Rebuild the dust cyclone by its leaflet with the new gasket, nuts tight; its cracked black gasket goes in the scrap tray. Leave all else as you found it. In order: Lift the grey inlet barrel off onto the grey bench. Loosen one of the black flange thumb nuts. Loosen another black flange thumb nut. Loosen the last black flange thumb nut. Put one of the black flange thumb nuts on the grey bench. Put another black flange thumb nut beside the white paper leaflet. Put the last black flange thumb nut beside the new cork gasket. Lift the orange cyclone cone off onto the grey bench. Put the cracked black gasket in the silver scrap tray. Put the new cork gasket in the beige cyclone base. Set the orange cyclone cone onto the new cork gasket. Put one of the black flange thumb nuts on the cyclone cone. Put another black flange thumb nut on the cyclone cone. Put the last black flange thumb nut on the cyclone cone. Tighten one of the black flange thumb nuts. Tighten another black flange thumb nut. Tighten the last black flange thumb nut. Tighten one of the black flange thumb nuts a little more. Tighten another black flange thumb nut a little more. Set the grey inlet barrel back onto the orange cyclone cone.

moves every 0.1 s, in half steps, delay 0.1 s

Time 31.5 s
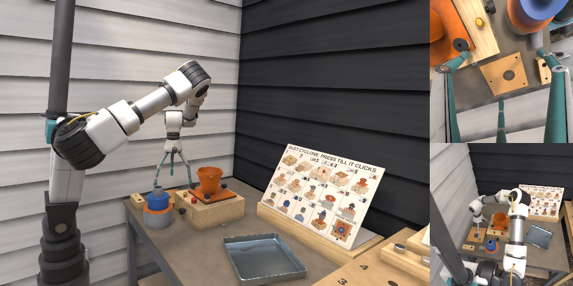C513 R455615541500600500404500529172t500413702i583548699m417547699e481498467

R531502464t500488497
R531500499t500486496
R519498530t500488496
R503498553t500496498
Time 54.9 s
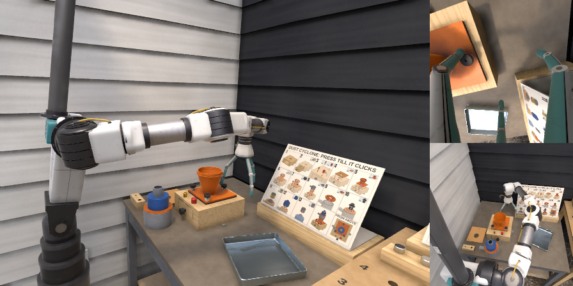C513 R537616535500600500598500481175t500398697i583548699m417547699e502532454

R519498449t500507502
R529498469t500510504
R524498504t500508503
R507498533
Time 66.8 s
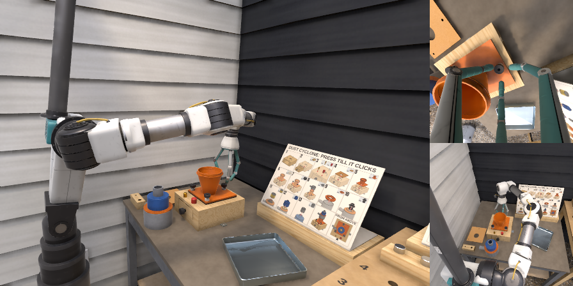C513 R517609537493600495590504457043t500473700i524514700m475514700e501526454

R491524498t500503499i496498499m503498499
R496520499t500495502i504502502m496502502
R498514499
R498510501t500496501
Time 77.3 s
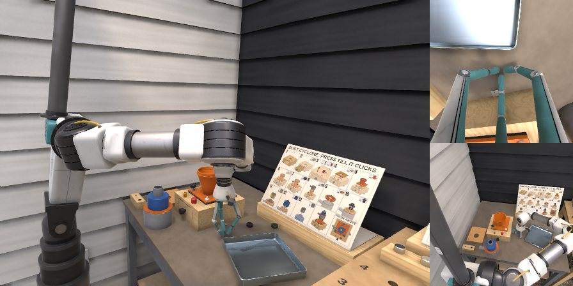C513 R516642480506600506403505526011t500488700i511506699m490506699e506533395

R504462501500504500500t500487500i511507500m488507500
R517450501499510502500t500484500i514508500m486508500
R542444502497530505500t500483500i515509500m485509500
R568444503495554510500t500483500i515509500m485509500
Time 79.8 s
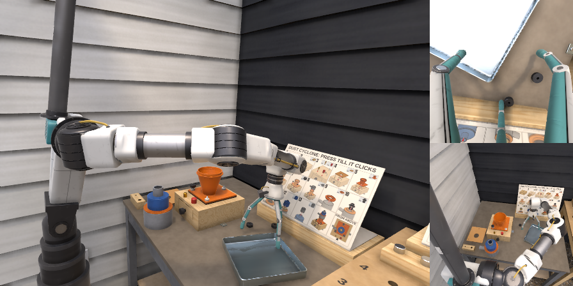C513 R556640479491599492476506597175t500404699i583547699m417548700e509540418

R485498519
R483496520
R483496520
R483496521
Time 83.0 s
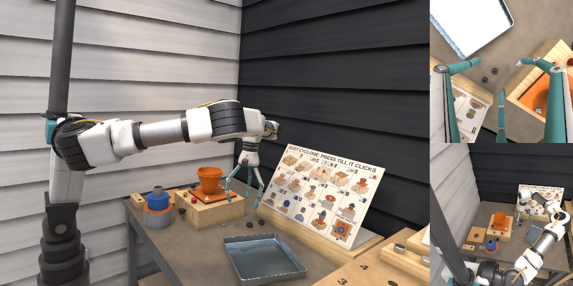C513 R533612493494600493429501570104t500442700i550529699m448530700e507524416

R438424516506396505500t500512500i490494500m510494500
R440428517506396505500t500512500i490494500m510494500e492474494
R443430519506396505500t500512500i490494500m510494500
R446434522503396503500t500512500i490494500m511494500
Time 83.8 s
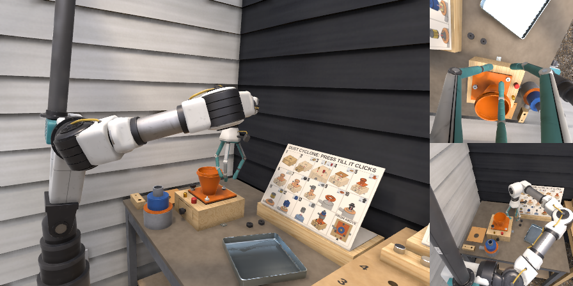C513 R516591500498600494406496465047t500471700i526515700m474515700e505516416

R438468545502396501500t500506499i493496499m505497499e495488535
R436472545502396501500t500501500i498499500m502499500
R434476546501396502500t500504499i496498499m504497499
R432482547501396502500t500498500i501500500m499500500
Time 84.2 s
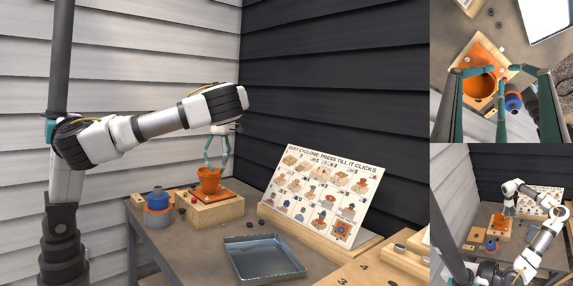C513 R507586507501600495439496421038t500475699i522513699m478513699e504513421

R430486547498396501500
R430490545500396500500
R426494546498396501500e494502550
R426498546498396501500e492500550
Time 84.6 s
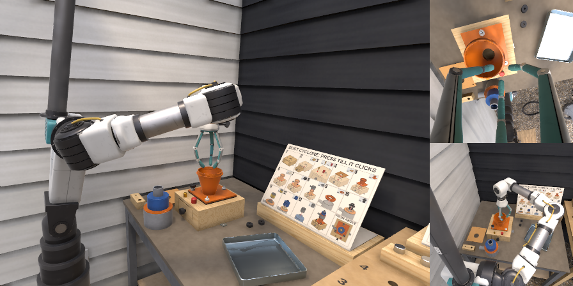C513 R497584514503600495491495400039t500473699i522513699m477513699e504513428

R423498549498396501500
R421502552498398501500
R417508553496398501500
R418518555496398501500
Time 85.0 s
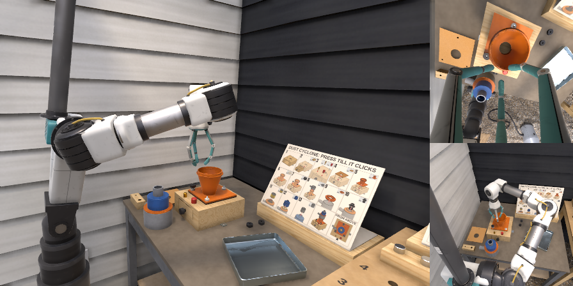C513 R487584521505600496540494408039t500473699i522513699m477513699e502513437

R428536552496404499500
R447556547496410499500
R476584534496420499500e501548539
R504604520496430499500e509556518
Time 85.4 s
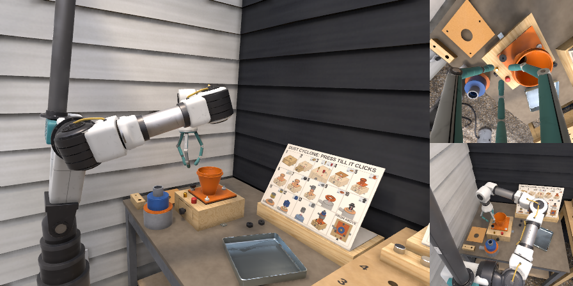C513 R475591530507600497584492446039t500473699i522513699m477513699e500516448

R521608508498450501500
R527602500
R520582498
R512562497
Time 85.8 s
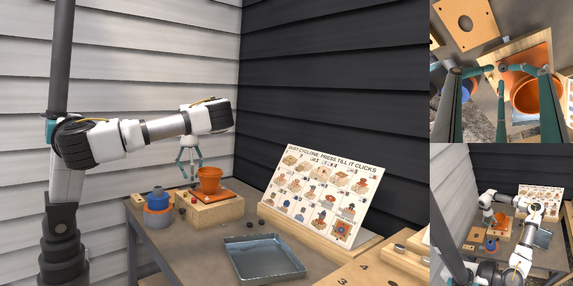C513 R478605532508600497595491469039t500473699i522513699m477513699e502525451

R502540499
R498526501
R498514501
hold
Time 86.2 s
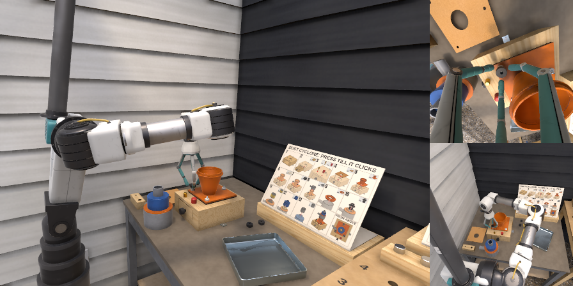C513 R480614532508600498595492471039t500473699i522513699m477513699e503529450

hold
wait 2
Rt500505500i496498500m504498500
Rt500510500i491495500m509495500
R498498499499500498500t500511500i491495500m510495500
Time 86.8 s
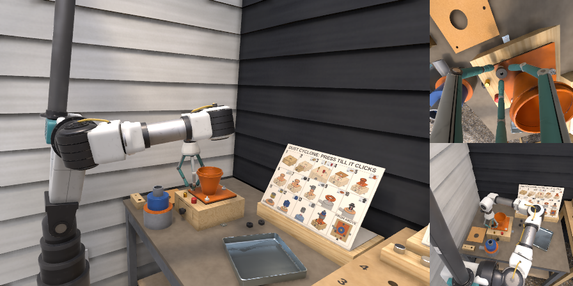C513 R480615532508600498595492471038t500475699i522512699m478512699e503530450

R498496499t500501500i499499500m502499500
R498490499t500504499i494497498m505497498
R498484501t500508497i488494496m510494496
R498474501t500510496i486493495m512493495
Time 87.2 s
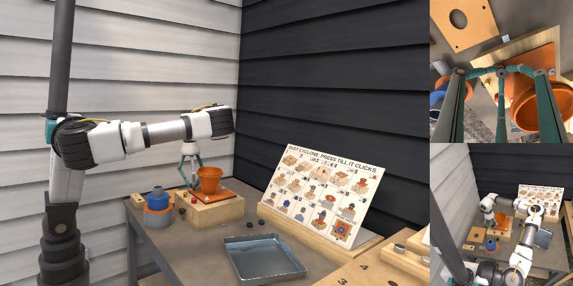C513 R480615531509600497595491471024t500481699i517509699m484509699e503529450

R497468503
R493466510
R488472522500502500500t500504499i493496497m507496497
R484486546500506500500
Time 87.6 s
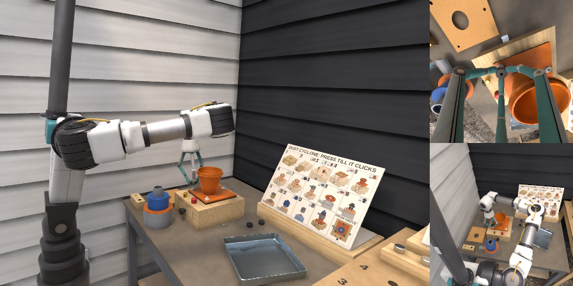C513 R480611532509600497595491471022t500483698i515509699m485509699e502528450

R483504570500510500500
R486528596500518500500t500505499m507496498
R491548615500526500500
R501566625500534500500
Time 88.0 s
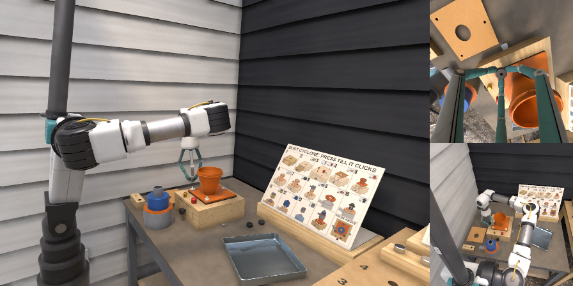C513 R478611541508600497594491466022t500482698i515509698m484509698e499528459

R508582623502538499500t500506499i492496498m508495498
R517596610501536498500t500507498i491495497m510494497
R524608591501534498500t500508497i489494496m511494496
R523604566501524498500t500509497m512493496
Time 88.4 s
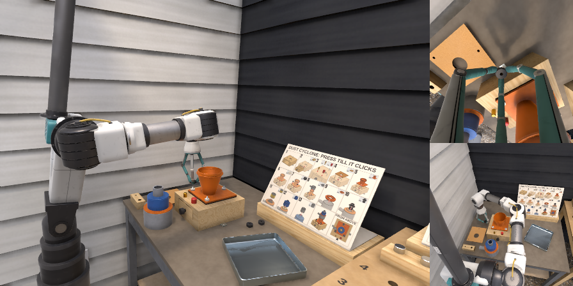C513 R479622560507600494586491449022t500482699i515509698m484509699e489537476

R518594547503516497500t500508498
R512574526i489493496
R504556513t500506499i491494497m510494497
R501538504t500505499i493496498m507496498
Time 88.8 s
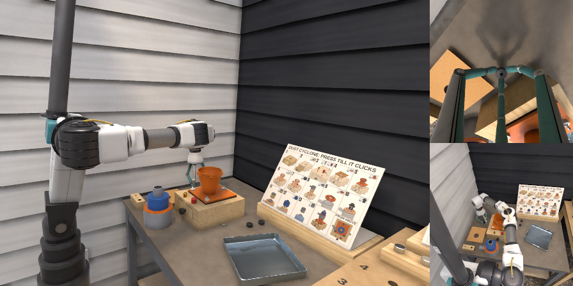C513 R482638569507600494580491440022t500483698i515508698m485509699e482548485

R498524501
R498512501
hold
hold
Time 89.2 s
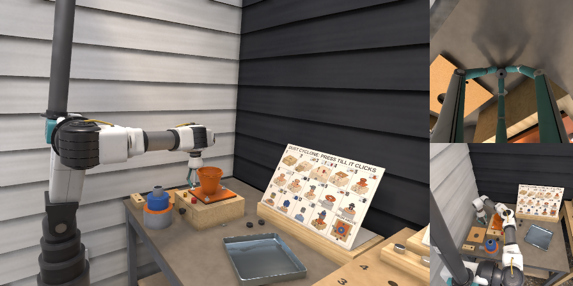C513 R483643569507600495579491440022t500482699i515508698m485509699e482551486

R498500499
hold
hold
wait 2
Rt500503499i496498499m504498499
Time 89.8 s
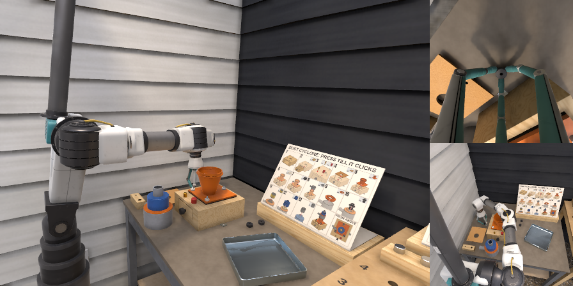C513 R483643569507600495579491440022t500482699i515508699m485509699e482551486

Rt500499500i500500501m500500501
Ri501500500m499500500
R498496501t500498500i501501500m499501500
R498490501t500498500i502501499m498501499
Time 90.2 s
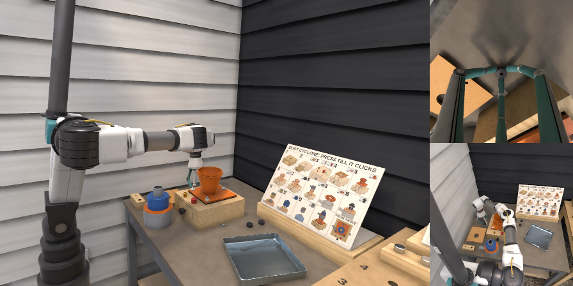C513 R483643569507600495579491440025t500481699i517509699m483509699e482551486

R496478501t500497500m497501500
R494458502t500492500i507505500m492504500
R491438505t500487501i512507501m488507501
R486412508t500483501i516509501m485509501
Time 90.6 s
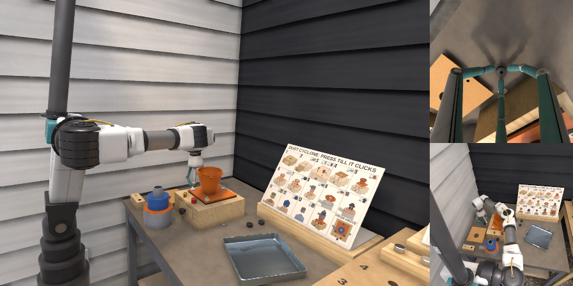C513 R483640569507600495579491440038t500474699i522512699m478512699e482550486

R483390507t500482500i516509500m485509500
R490374493501506502500t500483500i516509500m485509500
R502370470501514502500t500483500i515509500m485509500e524426468
R519374443502530501500t500484500i515509500m485509500
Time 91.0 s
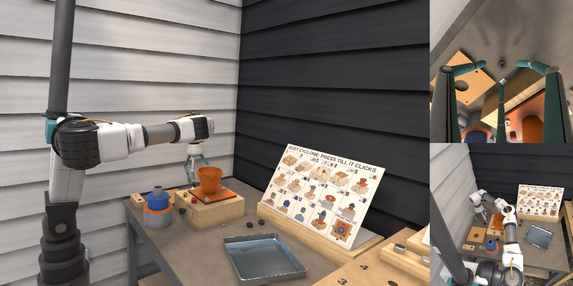C513 R481626570507600495579491439079t500453700i540523699m461522700e482541485

R535382419504544501500t500483500i515509500m485509500
R544388406505560503500t500484500i515509500m485509500
R551388402506570505500i509506500
R555390403506576505500
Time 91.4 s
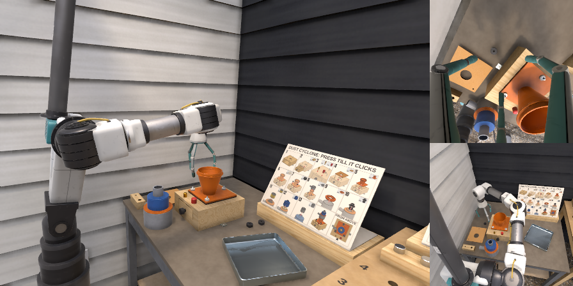C513 R486605558505600497562494422130t500428700i562536700m438536700e491529474

R557394402506578505500
R554414391506574505500
R547438382504566505500
R535474382501548504500
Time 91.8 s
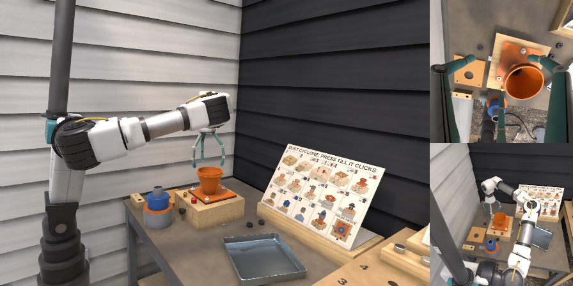C513 R494591544502600499530498405134t500426700i563537700m436537700e499521456

R522504396501532504500e533504397
R509526429e522510431
R502536462
R498534486
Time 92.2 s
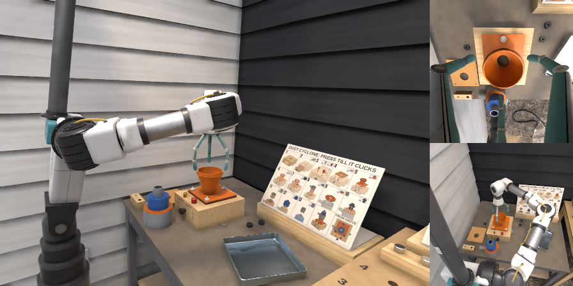C513 R499589528500600500508500400134t500426700i563537700m436537700e504520439

R498526499
hold
hold
hold
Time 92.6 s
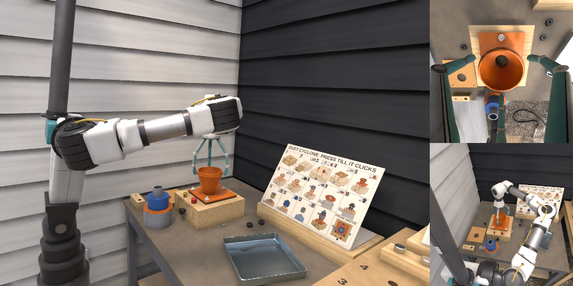C513 R499594526500600500507500400134t500426700i563537700m436537700e505522437

hold
R498502499t500502500i498498500m501500500
Rt500507500i493496500m506497500
R498502499t500511500i490494500m509495500
R498500499t500511500i490494500m509495500
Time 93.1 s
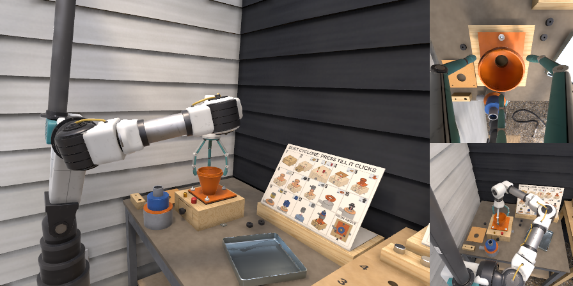C513 R499595526500600500507500400129t500429700i561535700m438536700e505522437

Rt500511500i490494500m509495500
Rt500499500i501500500m509494500
R496492499t500502500i496498500m503498500
R498486501t500508500i489494500m506496500
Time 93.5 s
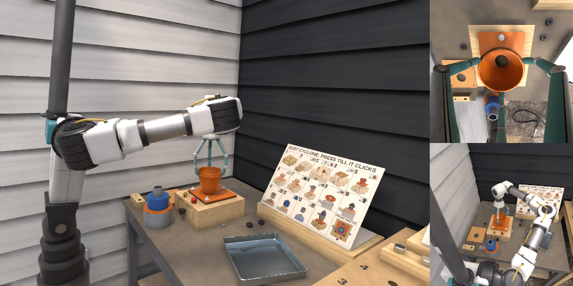C513 R499595526500600500507500400109t500438700i553531699m448531700e505522437

R498474501i488493500m509495500
R496464501t500512500i486491500m514492500
R496454499t500513499i485489499m516491499
R494450495t500514499i483489499m516491499
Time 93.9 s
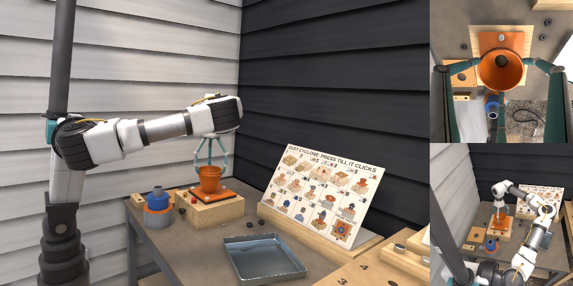C513 R499593525500600500507500400107t500440700i551530700m448530700e505521437

R488454474499502498500t500515500i481488499m518489499
R478460446t500515500i481487499
R468468409499506498500
R462472384500510500500
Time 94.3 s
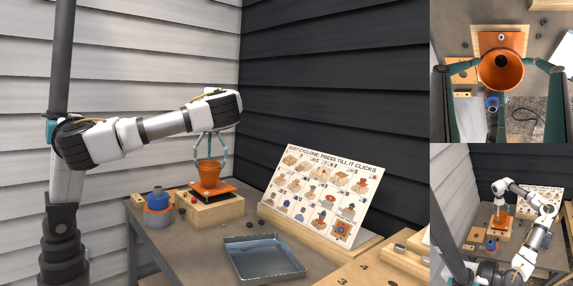C513 R498586522500600500507500400105t500440699i551530700m449530700e504518434

R463478365500514500500e507496371
R469484355498518501500e502502362
R474488351498520501500e494508358
R477496348499522502500e485514354
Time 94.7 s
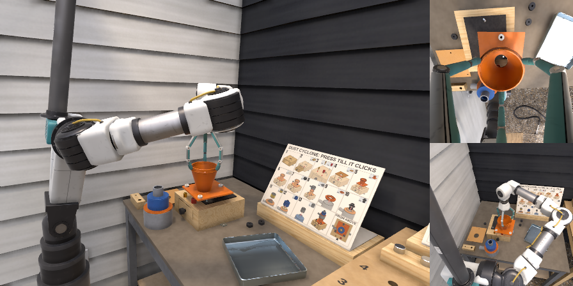C513 R493582503501600501500501400105t500440699i551530700m449530700e505517415

R482506349499522502500
R482518351498524501500
R484536357498522501500
R483554368498522501500
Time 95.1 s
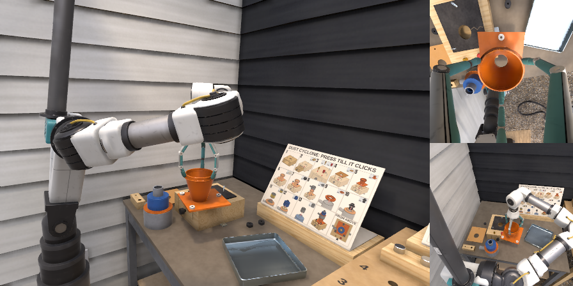C513 R490583482500600501490501401105t500440699i551530700m449530700e503520392

R478576394498520501500
R472596425498518501500
R469610465498514501500
R469616494498510501500e502538487
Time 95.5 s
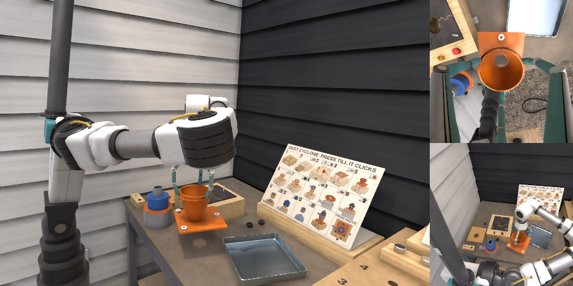C513 R487594461500600500477500403105t500440699i551530700m449530700e497528374

R477602509
R485584513
R495558510
R495542504
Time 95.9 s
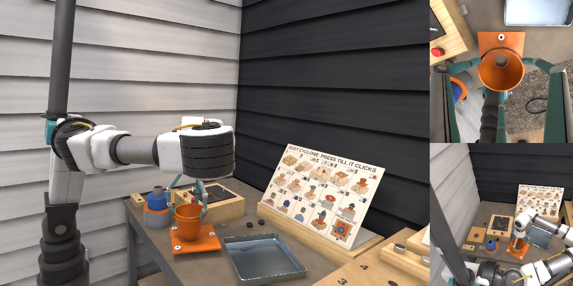C513 R483612460500600499473499404105t500440699i551530700m449530700e498534374

R496526501
R496516501
hold
R498502501
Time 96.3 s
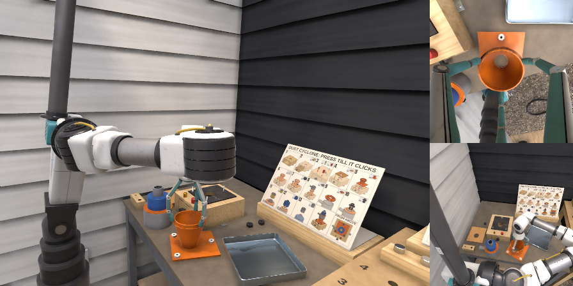C513 R483618461500600499473499404105t500440699i551530700m449530700e499536375

hold
hold
R498498501500502500500t500512500i486490499m514492499
Rt500504500i495497500m505497500
Rt500499500i501500500m499500500
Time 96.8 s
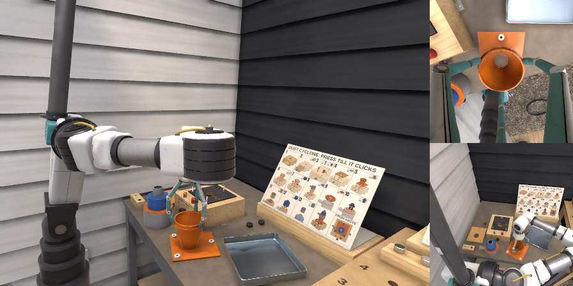C513 R483618461500600499472499404106t500440699i551530700m449530700e499536375

Rt500499500i501501500m499500500
R498488501t500498500i501501500m498501500
R498474501t500498500i502501500m498501500
R498456501t500495500i505502500m495502500
R496448501t500493500i507503500m494503500
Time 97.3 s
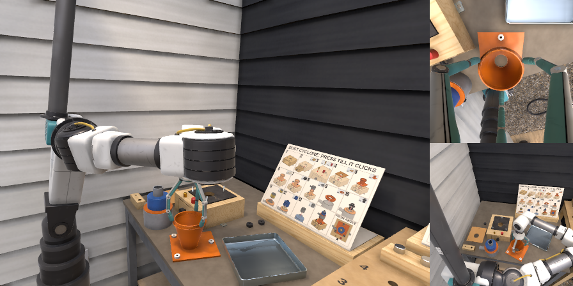C513 R483616461500600499472499404112t500437699i553532700m446532700e499536375

R496458501t500495500
hold
hold
R498494501
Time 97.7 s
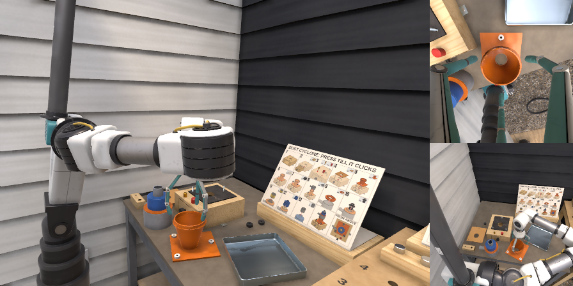C513 R483611461500600500472500404124t500431699i559534700m441534700e498534374

hold
hold
R498496509t500504500i498499500m502499500
R498494521t500509500i493496500m506496500
R500490542500504500500t500513500i490494500m510494500e515488539
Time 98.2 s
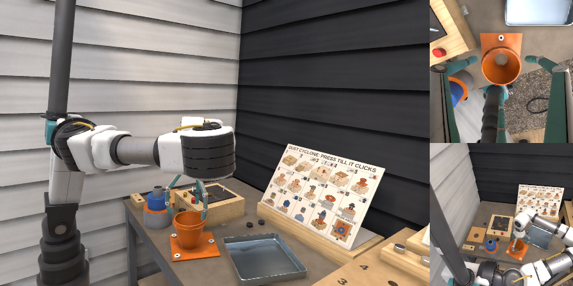C513 R483610461500600500472499404121t500434699i558534700m442534700e498534374

R499490563498510501500t500513500i490494500m510494500e525480557
R503488589497522503500t500513500i490494500m510494500e532478591
R504488615495538506500t500512500i490494500m510494500e536476619
R506486638493552506500t500512500i490494500m510494500
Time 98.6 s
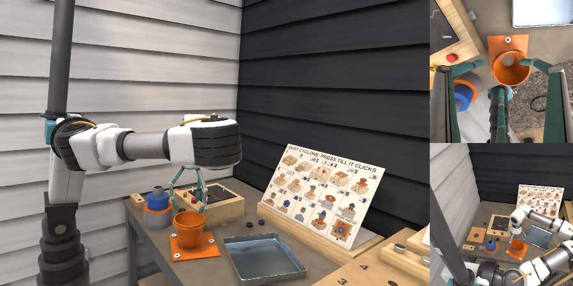C513 R484609471499600498466498406089t500451699i545526699m455526700e502531384

R507486648491562507500t500505500i490494500m510495500
R508494652490568507500t500504500i496498500m505498500
R511506653490568507500t500501500m501499500
R512522649490562507500t500507499i494497499m506496499
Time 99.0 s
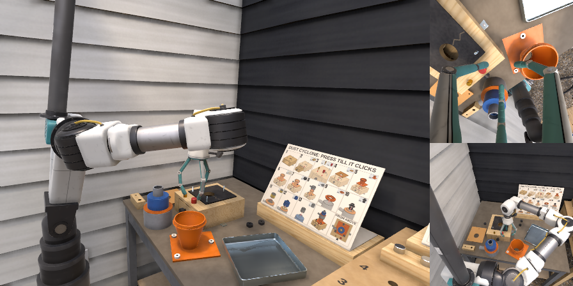C513 R486608493493600494437491423068t500460699i535520700m465521700e507527408

R511534640491552505500t500501500i498499500m501499500e494516639
R507548612494536502500t500504500i494496499m506496499
R503554582t500497500i502501500m498501500
R501556546t500498500
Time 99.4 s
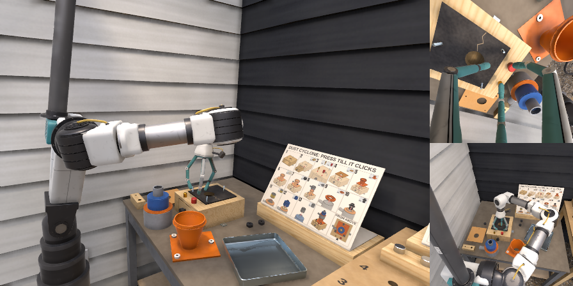C513 R488613514488599491419485443058t500464699i531518699m469517699e507529431

R500548523i503502501
R498536507
R499524502
R498514501
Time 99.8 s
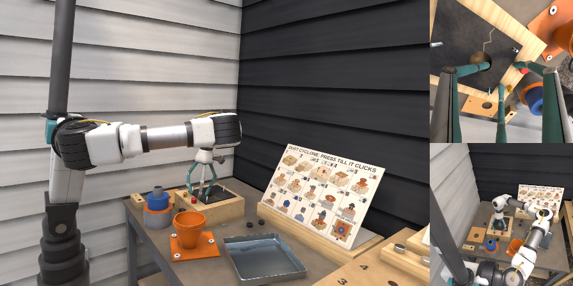C513 R488621518488599492418486445065t500461699i534520700m466519699e507533437

hold
hold
hold
R498500499500502500500t500505500i495497500m505498500
Rt500511500i490494500m510495500
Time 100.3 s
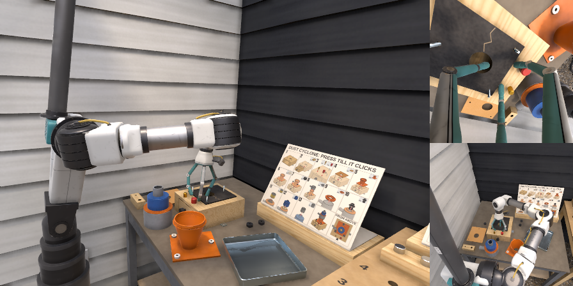C513 R488622518489599492418486444065t500461699i534520700m466519699e507534437

Rt500506500i494497500m505497500
Ri494496499m505497499
Rt500506498i492494498m507494498
R496500501502500499500
